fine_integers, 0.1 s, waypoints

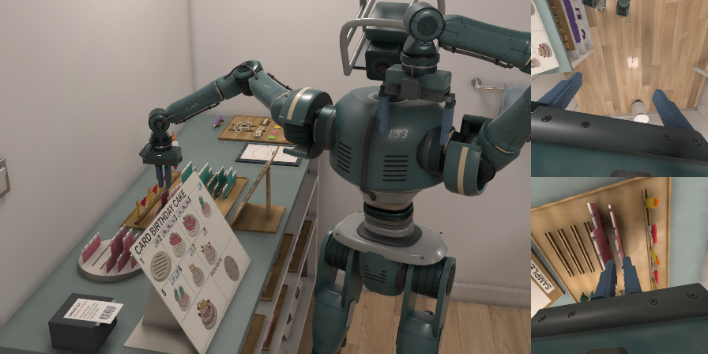R 42 -708 112, -1 0 -100, 32 -95 0, 13. L 314 161 540, 0 0 -100, 0 100 0, 110. Base. Camera 1486 559 1001, -77 -48 -42, -53 85 -1
4164,-70840,11201,-30981,-5053,222,1290,31381,16105,54005,-23,31408,-25,11000,0,0,0

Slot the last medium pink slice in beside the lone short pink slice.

4242,-71072,9517,-30987,-5047,229,1229,31387,16102,53975,-17,31407,-19,11000,-2,2,0
